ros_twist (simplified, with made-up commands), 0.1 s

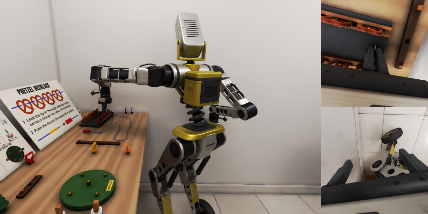R 80 -303 660, 0 -2 -100, -96 30 0, 110. L 523 353 809, 7 10 -99, 78 -63 -1, 6. Base. Camera -709 678 1208, 80 -53 -27, -54 -84 4

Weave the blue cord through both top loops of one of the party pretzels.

right_twist: {linear: {x: 0.000, y: 0.000, z: 0.000}, angular: {x: 0.00, y: 0.00, z: 0.00}}
right_gripper: {position: 0.110}
left_twist: {linear: {x: 0.018, y: 0.018, z: 0.002}, angular: {x: 0.38, y: -0.26, z: 0.01}}
left_gripper: {position: 0.000}
cmd_vel: {linear: {x: 0.000, y: 0.000}, angular: {z: 0.00}}
